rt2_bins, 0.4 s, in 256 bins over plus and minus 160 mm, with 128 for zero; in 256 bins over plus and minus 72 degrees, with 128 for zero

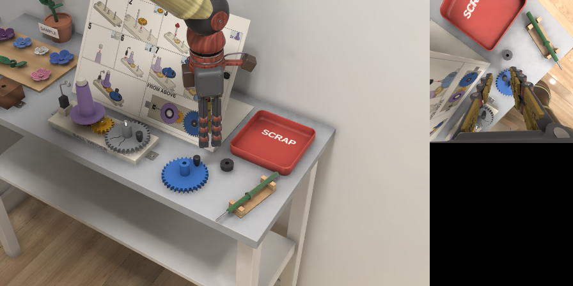R 609 -356 99, 0 -1 -100, -87 -50 0, 38. Base. Camera -199 -692 873, 68 27 -68, 37 -93 0

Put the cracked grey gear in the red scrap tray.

0 123 204 136 128 128 97 181 128 128 128
